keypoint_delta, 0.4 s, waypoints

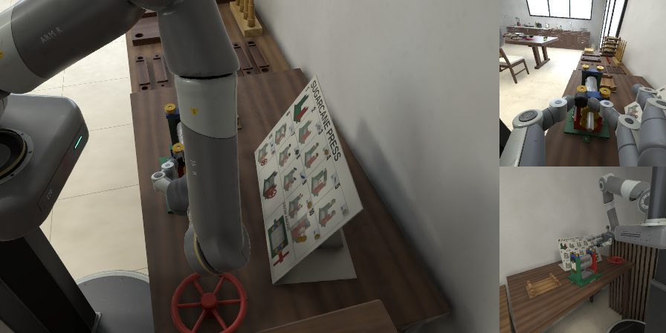R -134 619 592, -31 29 91, 94 -1 33, 21, tips 0 -27 175, 30 94 176, 0 18 177, -30 94 176. Base. Camera 845, 0 73 69, 100 0 0

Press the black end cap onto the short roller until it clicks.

R512588465529484517503484503t500506498i500499501m500490497r500500500 B500500500
